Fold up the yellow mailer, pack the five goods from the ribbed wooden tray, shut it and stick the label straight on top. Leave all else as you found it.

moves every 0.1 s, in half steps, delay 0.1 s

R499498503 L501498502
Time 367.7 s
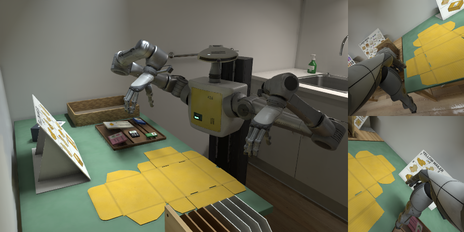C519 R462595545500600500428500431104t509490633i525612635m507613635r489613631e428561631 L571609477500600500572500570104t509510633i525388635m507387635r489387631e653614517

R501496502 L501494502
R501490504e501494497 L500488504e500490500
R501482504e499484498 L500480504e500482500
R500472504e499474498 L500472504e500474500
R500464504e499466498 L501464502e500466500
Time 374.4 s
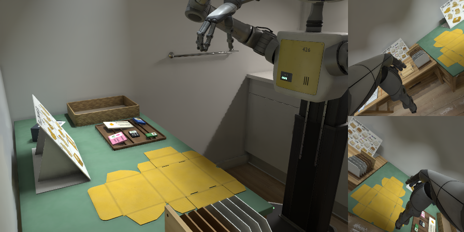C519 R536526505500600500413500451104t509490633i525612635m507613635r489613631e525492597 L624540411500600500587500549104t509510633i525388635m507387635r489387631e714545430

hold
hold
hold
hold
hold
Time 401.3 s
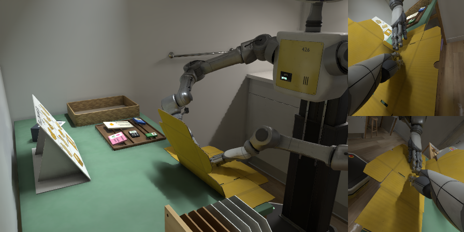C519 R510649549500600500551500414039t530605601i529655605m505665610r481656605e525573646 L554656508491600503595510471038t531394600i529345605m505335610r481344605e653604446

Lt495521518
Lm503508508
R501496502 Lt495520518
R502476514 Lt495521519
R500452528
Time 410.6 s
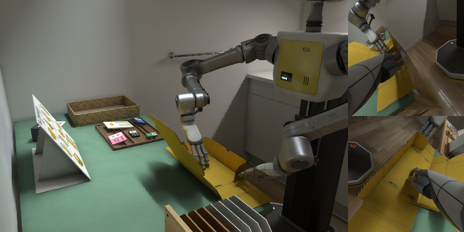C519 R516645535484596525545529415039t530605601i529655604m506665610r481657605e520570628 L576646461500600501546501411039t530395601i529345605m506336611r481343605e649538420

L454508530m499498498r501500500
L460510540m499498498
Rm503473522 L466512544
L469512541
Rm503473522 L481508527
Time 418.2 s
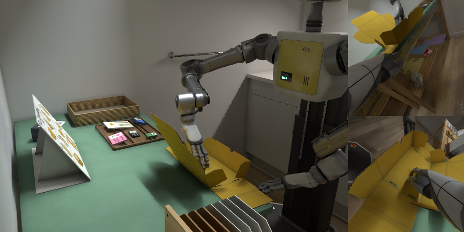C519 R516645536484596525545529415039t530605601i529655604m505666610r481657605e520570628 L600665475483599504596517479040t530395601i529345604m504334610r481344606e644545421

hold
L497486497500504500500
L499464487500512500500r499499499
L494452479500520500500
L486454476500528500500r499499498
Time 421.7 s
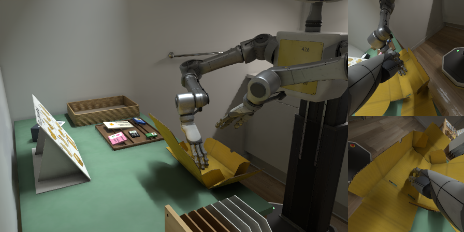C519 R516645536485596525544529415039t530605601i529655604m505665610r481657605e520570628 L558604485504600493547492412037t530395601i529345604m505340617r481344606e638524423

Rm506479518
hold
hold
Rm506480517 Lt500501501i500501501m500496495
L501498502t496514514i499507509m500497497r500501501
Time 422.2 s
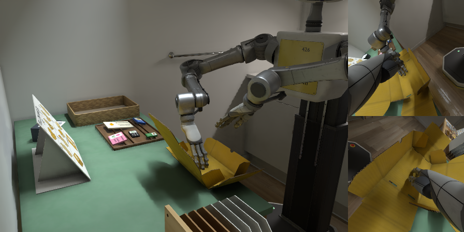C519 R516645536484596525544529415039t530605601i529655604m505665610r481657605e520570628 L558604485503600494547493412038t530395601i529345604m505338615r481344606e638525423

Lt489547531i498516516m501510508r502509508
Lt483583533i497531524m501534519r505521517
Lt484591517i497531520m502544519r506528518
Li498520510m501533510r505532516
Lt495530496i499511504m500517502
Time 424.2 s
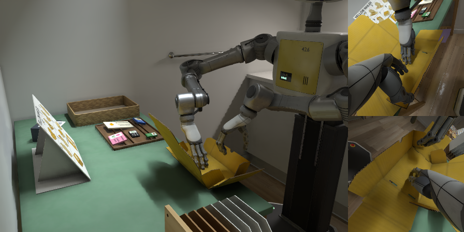C519 R516645536484596525544529415040t530605601i529655604m505666609r481657605e520570628 L557626507519598501598481498064t512489634i525409635m506408635r488408631e622558432

Rm506480518 L504540505500468494500
Rm506479518 L499542503499470496500
L491546499497476499500
L480544493499484498500
L468526485503492490500
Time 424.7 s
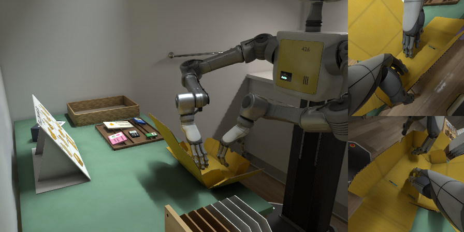C519 R516645536484596525544529415039t530605601i529655604m505666610r481657605e520570628 L556638507522597505594477525065t512490634i525409635m506409635r488408631e619568437

L461508483505498481500
L465504484507500474500
L477508490508500471500t500498501e463472515
L487518494507500474500t500497501
L495522498506500478500t501495501
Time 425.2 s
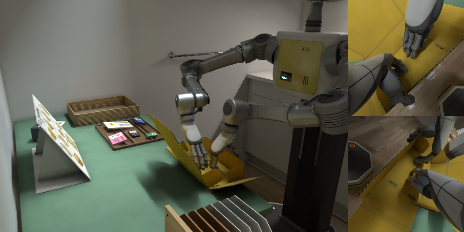C519 R516645536484596525544529415039t530605601i529655604m505666610r481657605e520570628 L549641504542590512586456525069t511494634i525409635m506409635r488408631e612565441

L500516500504500488500t500497500
L506516500501500493500t501489500i501503500m500501500r500503500
Rm507479518 L506514500t501480500i500507500m500503500r500506500
Lt502473499i500511500m500505500
Lt501479500i500505500m500502501
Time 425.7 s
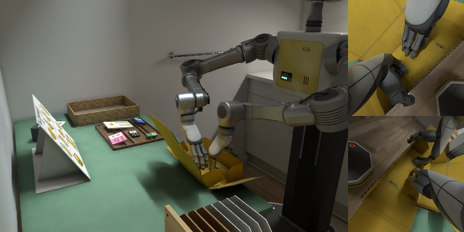C519 R516645536484596525544529415039t530605601i529655604m504666610r481657605e520570628 L549642504548587514583450524062t511493633i524417635m506413634r488413631e609564442

Lt500487500i500499500m500499501
R504518509519498503500 Lt500494501i500493501m500496501r500501500
R506508509519508503500m508480518 Lt500496501i500493501
R507496506519512503500 Lt500496501m500495501
R507488501519506503500 Lt500495500i501494500m500494501
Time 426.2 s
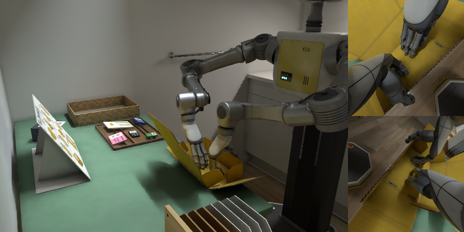C519 R517644536486595527539531413038t530605601i529655604m507664612r481657605e520570628 L549642504549586514583449524062t511495634i524418635m506416634r489415631e609564443

R506482498m503482515 Lt500495500i501493500
R504474499m503488509
R501462504507500501500m502494504 Lt500496501
R501434508500500500500m496509493 Lm500493501
R505418522490500497500m493516487
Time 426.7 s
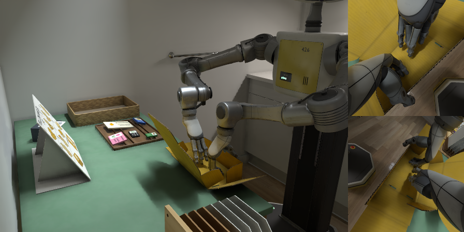C519 R517636536486593533538536414030t530605601i529655604m513647626r481657605e518566626 L549643504549586514583449524063t511496634i524418635m506416634r489415631e609564443

R512428556479500491500m493515486 Li500493501
R519452585472498485500m497508492
R531486598476498488500m499504496e536478628
R540510600484498492500
R545520600488498492500
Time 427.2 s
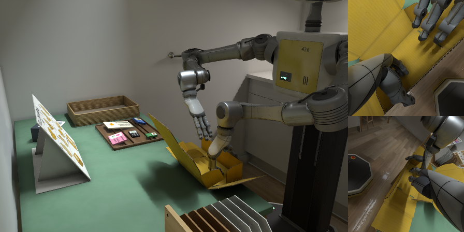C519 R523623555492599513541515410039t530605601i529655604m505666610r481657605e522557652 L549642504549586514583449524064t511496634i524417635m506415634r489415631e609564443

R544522599490498491500
R547522600491498493500
R543526597489500494500
R538538584491500493500
R527556560494498496500
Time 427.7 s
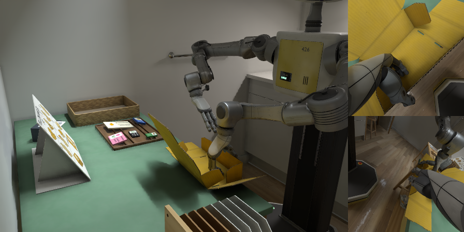C519 R535630581498600502543502410039t530605601i529655604m505666610r481657605e537549680 L549642504549586514583449524064t511496634i524417635m506414634r489415631e609564443

R509578527
R490580497499500498500
R468548474
R449512460
R444498453
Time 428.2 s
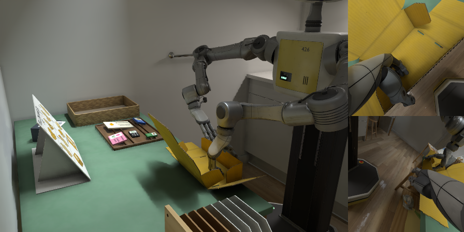C519 R532646583501600499543499410039t530605601i529655604m505666610r481657605e540557681 L549642504549586514583449524064t511496634i524418635m506415634r489415631e609564443

R450498451
R457498448r499500499e470520452
R462498444e468516448
R473502444r497501499e473522450
R484504444m499497503
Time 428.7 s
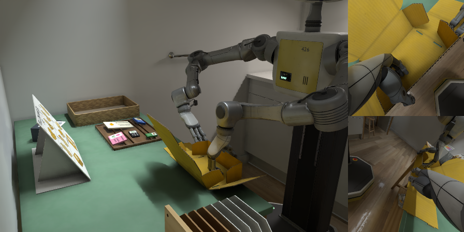C519 R519646569501600499544499410039t530605601i529655604m507665612r482656605e532562669 L548642504549586514583449524064t511495634i524417635m506414634r489415631e609564443

R498508442m497502497 L506510500
R510512444
R518512443501500502500i500502499
R517510450i502502498
R510506472i502503497
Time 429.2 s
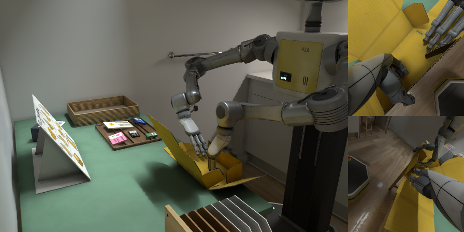C519 R520649554501600500543500410039t530605601i528654606m504666610r480657605e528570657 L548642504549586514583449524064t511495634i524417635m506414634r489415631e609564443

hold
Ri502502497
R499490503
R492466507i502501498
R486442512497500499500i501501499
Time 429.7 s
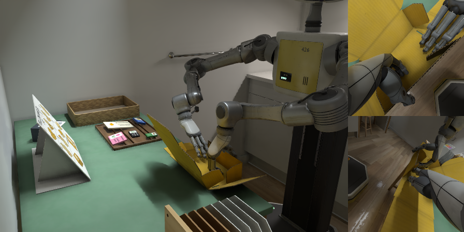C519 R520648553500600500543500410040t530605601i529656603m504666610r480657605e527571654 L548642504549586514583449524064t511495634i524417635m506414634r489415631e609564443

R479428517492500497500i501500500
R474430515488500492500
R473450507485500480500i500499501
R475472497486502471500i499499501
R477490492489502468500r501500500
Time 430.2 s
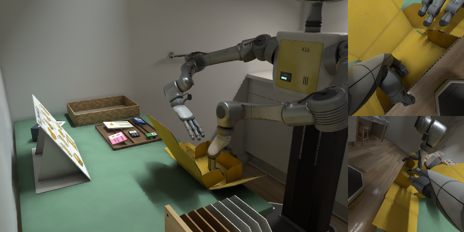C519 R514632556510599490542486410040t530605601i530655604m504666610r480657605e527563660 L548642504549586514583450524064t511495634i524417635m506413634r489415631e609564443

R480502489491502467500
R482506488493502466500
R484508487493502466500
R484510487493502466500e494536448
R487510488494502470500e493528451
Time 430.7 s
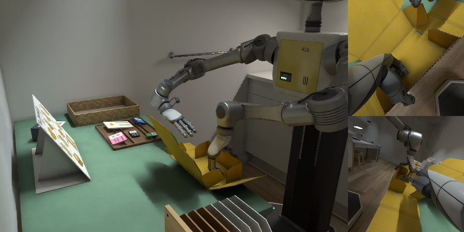C519 R510632552540590481533466412039t530605601i529655604m504666610r481657605e526571652 L548642504549586514583450524064t511495634i524417635m506414634r489415631e609564443

R493504492496500484500
R499500498499500496500
hold
hold
R495524493502496499500
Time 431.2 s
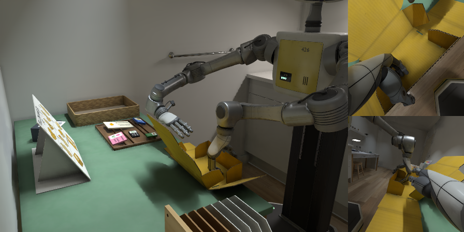C519 R508633551550584478529461413039t530605601i529655604m504666610r481657605e526575646 L548642504549586514583450524064t511495634i524417635m506414634r489415631e609564443

R490546487502494499500
R499548487
R515538494
R533524495
R543516495r499499501
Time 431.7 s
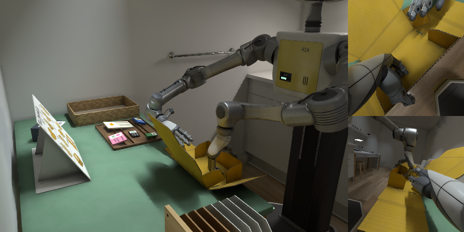C519 R509643549551584480531461413039t530605601i529655604m504666610r482658603e526581640 L548642504549586514583450524064t511495634i524417635m506414634r489415631e609564443

R548518500e509506518
R544520502499500503500r498498502
R527522502496500512500r498497503
R508522499492500523500r497497503
R496520495487500527500
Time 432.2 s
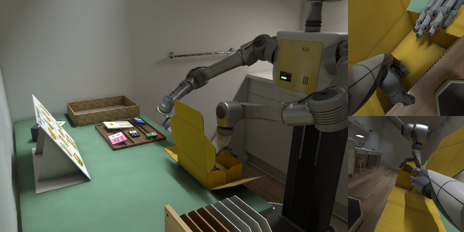C519 R518648549544587477534460415039t530605601i529655604m504666610r482657604e530583646 L548642504549586514583450524064t511495634i524417635m506413634r489415631e609564443

R491518493484500530500r497497503
R491520493486500529500
R491522495491502525500i500499502r498497504
R495518498497502514500i500499502r499497504
Rr499497504
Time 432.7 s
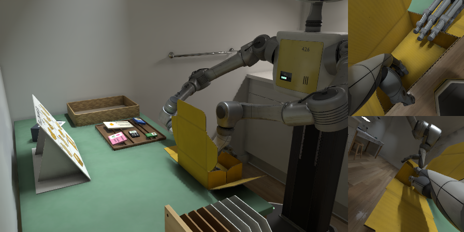C519 R515652547522591464544458421042t530605601i529661597m504666610r480656605e534586651 L549642504549586514583450524064t511494634i524416635m506413634r489415631e609564443

Rr499498503
R503512501505500502500i500494508
Ri500494509r499497503
Ri501492510r499498502
Ri501490513r499498502 L506508498
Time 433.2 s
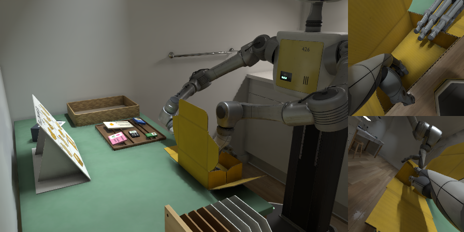C519 R515652547521590463544457421043t530605601i528662595m504666610r481656606e534587651 L549642504549586514583450524063t511494634i524416635m506413634r489415631e609564443

Ri502488515r499498502 L503494497500498504500
Ri502490513 L501478497496496512500
Ri501488515 L506464500493498520500t500499500i501497500
Ri501486516 L515454505492500527500t500497500i501497500r500493500
Ri500484518r499499501 L520450507492500529500
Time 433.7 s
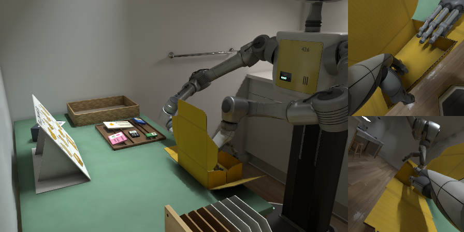C519 R515652547522590462544456421042t530605601i529660597m504666610r481655606e534587651 L549637504538592511588461527066t512492634i525411636m506409635r489414631e611563440

Ri500484517 L513466506496500517500
Ri500484516 L505488502500500504500
Ri500484516
R500500500500500500500r501500500 L500500500500500500500
Ri500485515r501501500
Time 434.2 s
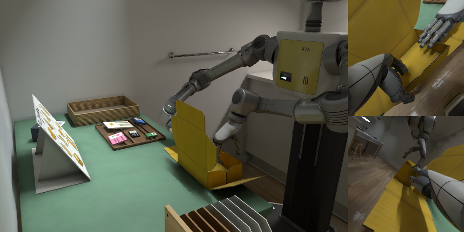C519 R515651546523590462543456422040t530605601i529655603m504666610r480655607e534587651 L550631504528596508591471529065t512490634i525409636m506409635r488408631e615562438

Ri499486513r501501499
Rr500501499
Ri499489510r500496504
Ri499490509r499502497
R500520506509500505500i499491508 L504490500499500503500
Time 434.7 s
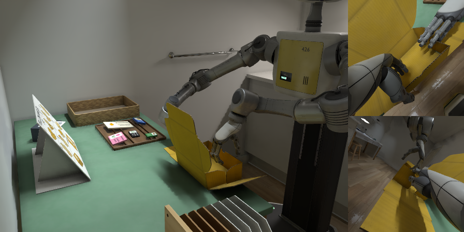C519 R515650546524589461543454422037t530605601i529650609m504666610r482653610e534587651 L550631504527596508591471529065t512490634i525409636m506409635r488408631e615562438

R499532509514500507500i499492508r499505493 L510478503497500508500
R499532509515500505500i499491509r499503494 L508480503499500509500
R500528506510500504500i500489512r499503494 L503492501
Ri501489513 L499500498500500500500
R504520505i503488514r500502498
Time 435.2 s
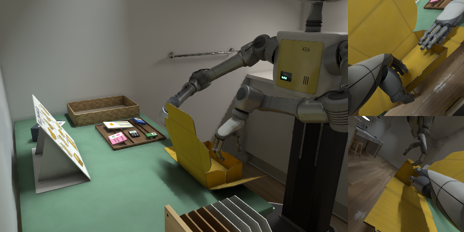C519 R514652547522590464543457420041t530605601i526659599m504666610r481657603e534587651 L551628505523597508593476529065t512490634i525409636m506409635r488408631e616562436

Ri504486516r499503497
Rr500498503
Ri505485518r500496506 L502498499
Ri505484518r500495506 L504498499
Ri506483520r500498503
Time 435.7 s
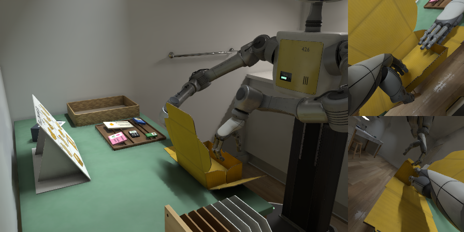C519 R514652547522590464543457420042t530605601i526661597m504666610r481657605e534587651 L551628505523597507593476529065t512490634i525409636m506409635r488408631e616561436

Ri506481520
Ri506481520
Ri506480520
Ri507480520 L504494500499508503500i500502500m500502500r500502500
Ri507479520 L514478503499534507500t501496500i500505500m500506500r500506500
Ri506479520 L523464504500556511500t501492500i500509500m500509500r500509500
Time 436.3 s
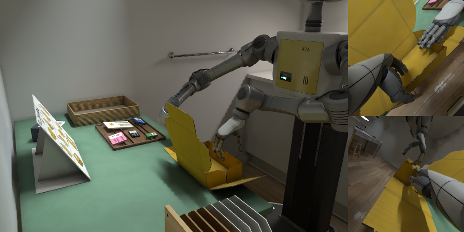C519 R514652546523590463542457420041t530605601i528658601m504666610r481656606e534587651 L552627505522597505595477523063t512489634i525410636m506410635r488409631e617561436

Ri506478520 L522458500501564513500t502490500i500510500m500510500r500510500e540452465
Ri506477520r499500500 L514456492503566512500t502490500i500511500m500510500r500510500e540442466
Ri506477520 L504454483504566511500t502490500i500510500m500511500r500511500e545436467
L496454474507566512500t502490500i500506500m500505500r500505500e543428472
Ri506478519e499500498 L491456467508566510500t501496500i500506500m500505500r500505500e537418479
